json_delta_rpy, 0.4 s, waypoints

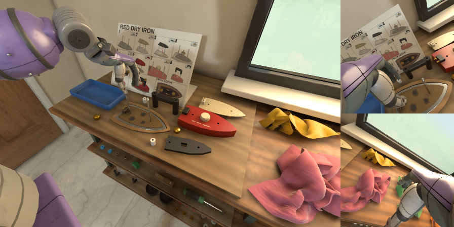R 462 -202 218, 0 0 -100, 100 0 0, 96, tips 15 -12 123, 21 106 124, 4 106 125, -13 107 122. L 420 446 171, 1 -9 -100, -96 -29 1, 42, tips 15 -18 124, 23 -76 125, 6 -75 125, -10 -40 66. Base. Head 41 43. Camera 175 54 457, 55 48 -68, 65 -76 0

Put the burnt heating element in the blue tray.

{"right": {"position": {"x": 0.3, "y": -0.2, "z": 0.1}, "rotation": {"roll": -0.1, "pitch": 0.0, "yaw": 0.0}}, "left": {"position": {"x": -6.1, "y": 60.8, "z": -70.5}, "rotation": {"roll": -1.6, "pitch": -1.2, "yaw": -3.2}, "thumb": {"thumb_x": 0.0, "thumb_y": -0.6, "thumb_z": 0.2}, "index": {"index_x": 0.0, "index_y": -0.1, "index_z": 0.0}, "middle": {"middle_x": 0.1, "middle_y": -0.1, "middle_z": -0.2}, "ring": {"ring_x": 0.2, "ring_y": 0.0, "ring_z": 0.7}}, "base": {"forward": 0.0, "left": 0.2, "turn_left": 0.0}, "head": {"pan": -0.1, "tilt": 0.0}}
